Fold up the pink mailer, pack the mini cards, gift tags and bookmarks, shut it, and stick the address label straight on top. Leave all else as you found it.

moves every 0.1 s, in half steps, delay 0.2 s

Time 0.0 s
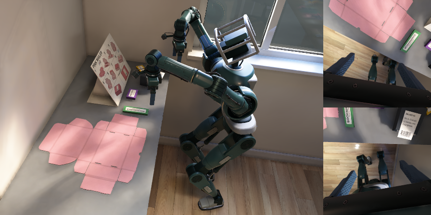C539 R540721629500600500486500599110e562680699 L506723543500600500486500599110e575681515

hold
B500501500
B502503499
B503506498
B505510497
B506513496
B508516495
B509519494
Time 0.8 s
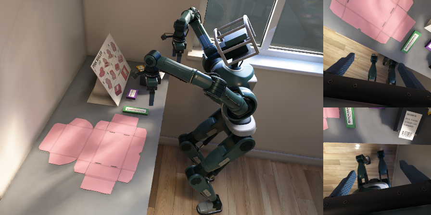C539 R539721627500600500486501599110e562680697 L505723541500600500487500599110e573681513

B510522493
B512524492
B513527491
B514529490
B515531490
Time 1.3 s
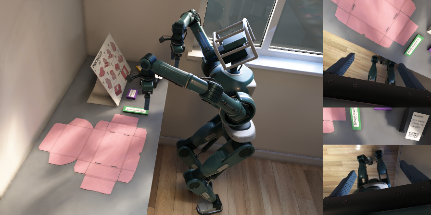C539 R536721617500600500489500599110e560680687 L500723533500600500489500599110e567681503

B516532490
B516534489
B517536488
B518537488
B519537488
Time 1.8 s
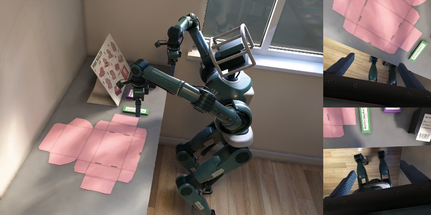C539 R531721604500600500492501600110e558680671 L492723521500600500493500600110e557681486

B519538488
B518538487
B518538487
B519538488
B519537488
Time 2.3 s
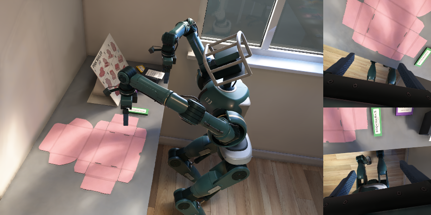C539 R523721585500600500498500600110e553680652 L480723504500600500498500600110e544681468

B518536488
B517536488
B516535489
B516533490
B515530490
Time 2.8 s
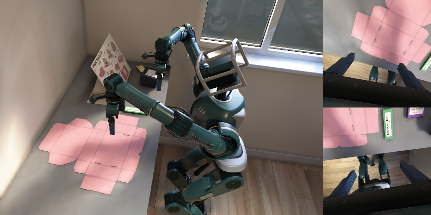C539 R514721568500600500502500600110e548680634 L468723489500600500503500600110e530681450

B514528490
B513526491
B512524493
B510522493
B508519494
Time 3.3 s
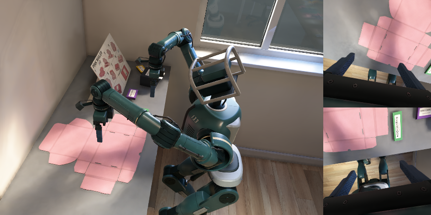C539 R508721556500600500506500600110e543680619 L458723479500600500506500600110e518681437

B507516495
B506512496
B505509497
B503507498
hold
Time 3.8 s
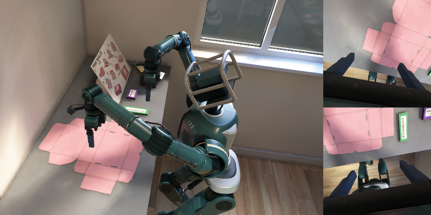C539 R503721547500600500508500600110e540680611 L451723471500600500509500600110e511681428

hold
hold
hold
hold
R503502484488510496500 L501512496500500500495
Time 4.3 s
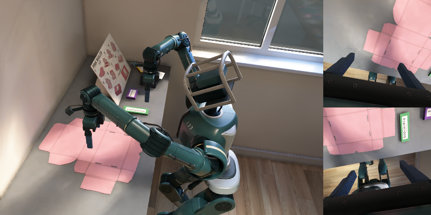C539 R502721546500600500509500600110e540680609 L450723470500600500509500600110e510681427

R508504468473520490492 L502524493497500499487
R511502452461532484500 L503536489496498499500
R514496441451540479490 L504544486496498499487
R513486437449546473500e505524528 L506548485496498499500
R508478441449546468495e506522525 L506548487496500499492e492522475
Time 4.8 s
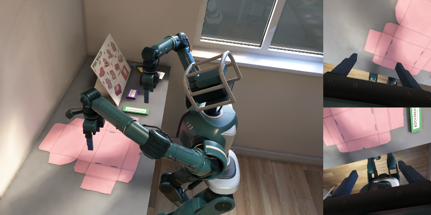C539 R504722539506598481524517596102e539682612 L451728468501600499509501600097e510682425

R504470444452546463500e506524523 L509548489
R500464449453546461496e505524522 L511546488497500499492
R494456456454546458500 L513544489496500499500
R487454462458542455495 L512542492497500499492
R483452468459540453500 L512542492498502501500e497520478
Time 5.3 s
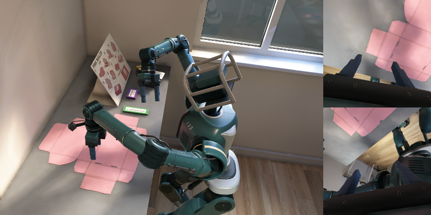C539 R505715523514575435569540560088e541689618 L453741465501600495508505600072e509687419

R478450473460540450495 L514542491498502501492e496528474
R473450482462540449500 L516540492
R466450488463538447496 L517538494500502500492
R463454496465536444500e506514513 L520538496
R458458501465534444495e508512512 L520538496500502500493
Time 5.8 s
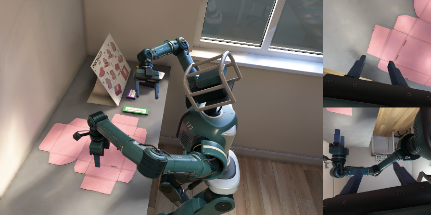C539 R500702515508538408598514514078e542695623 L457752462501600493509507599056e509692413

R453462505465532444500 L520536496500502500500
R451466510466530444496 L520536497500502500492
R448472515466530442500 L520536497502502499500
R446480520466528442495 L523534499502504499493
R442488523465528440500 L525532500
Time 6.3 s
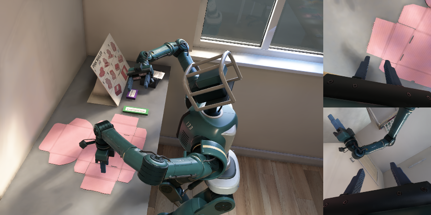C539 R489692515490508401593466488065e543699626 L462762461501600493511507599037e509696409

R440494528467528439496 L525532500503504501493
R441502530467526439500 L527530499
R441510532465526440496 L528530501504502499492
R444520535465526440500 L528530503504504499500
R445528537467524439495 L528528503504504501496
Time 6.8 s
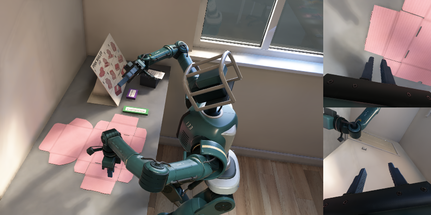C539 R472688523460489409549413489056e543704628 L469772461500600495514505599019e511699404

R449536536467524439500 L531526504504504501500
R451544535467526439496 L529526505504504501495e504522482
R456554538467526439500e490538508 L523520505e501522485
R461560536467526439495e489538506 L516512503502502499500e501512491
R468568536467528439500e493528504
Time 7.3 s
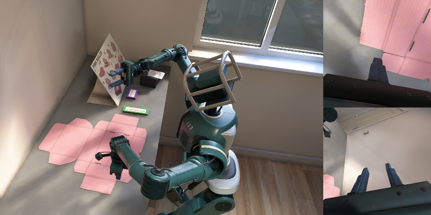C539 R458696532436492424498401512043e542710630 L476779462500600498517502598000e512703400

R473572534470528441495e494518502 L503502501
R482580534472530440500
R490586533471530438496
R498592532471532438500
R508594529473534439495
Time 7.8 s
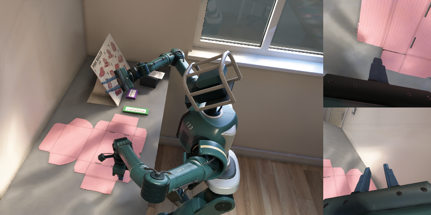C539 R449714542419514443453426548033e540717631 L479781463500600500519501598000e512705399

R519596525477534438500e495500497
R527598525479536437495e495498497
R539596523482538439500e492502496
R550598523485538437495e492502496
R562594521490540438500e490502495
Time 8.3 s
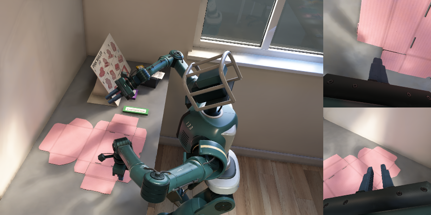C539 R453743551424553463446479582019e539719631 L479781463500600499519501598000e512705399

R572590520494542439495e487502494
R582584519499542439500e487498494
R592578522503542438492e490494495
R601566523507542439500
R604554522512540441500
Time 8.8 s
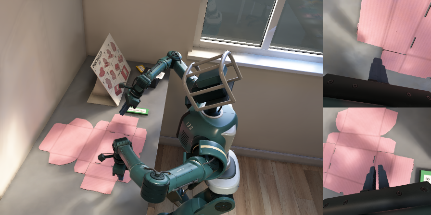C539 R471768557455587481481511598008e536720630 L479781463500600499519501598000e512705399

R589536519514530453500
R566522514514520466500
R534510508508512480500
hold
R500500500
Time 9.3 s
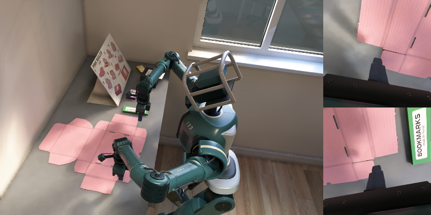C539 R496781562497600499517501599000e533720628 L479781463500600499519501598000e512705399

R500500500
R500506500 L501504497
R499534498500498500500 L503522495
R499560498 L506540492502498499500e497526491
R498562501 L504546492e494538489
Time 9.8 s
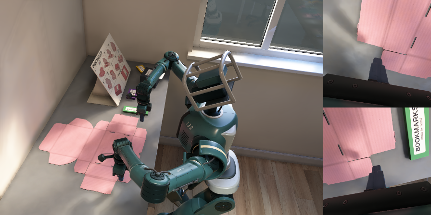C539 R497782562500600500519500598000e532720628 L479782462500600500519501598000e512705399

R500546500 L501542497e491530497
R500526500 L500526500e492514503
Le497504503
hold
hold
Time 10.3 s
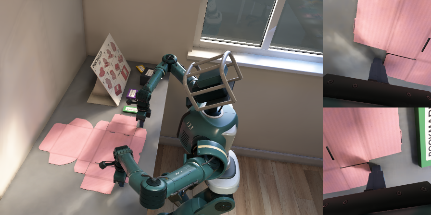C539 R497792562499600501518500598000e531724628 L480791461500600500518500598000e510711398

R498514494 L498502507
R498510488 L500502513
R496506480 L501502516
R496502476 L501500516
L501492510
L501478510
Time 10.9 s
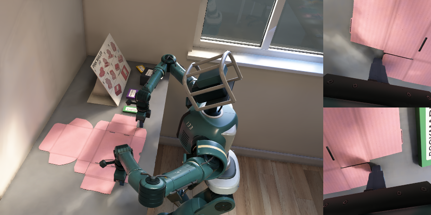C539 R497792561500600501518498598000e529724626 L480791463500600500518500598000e509711399

L503464516508500499500
L503458520516500497500
R497502486 L503466522526500496500
L504476524532500496500
L505486528536500494500
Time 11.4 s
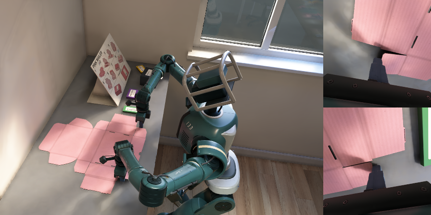C539 R497792561501600503518497598000e528724626 L481785465501600503517497598000e511709398

L505492534535500492500
L508498548526500496500
L509496558515500499500e481494519
L512498568502502499500e462478544
Re503494501 L513504571492500501500e449472563
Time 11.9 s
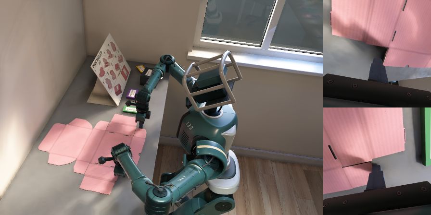C539 R497792559500600502518498598000e528724625 L482780473505595531516469594000e515715392

L511520566482500504500e444470580
L508534554477500506500
L504542537477500506500
L503544522478500505500
L503526508488500502500
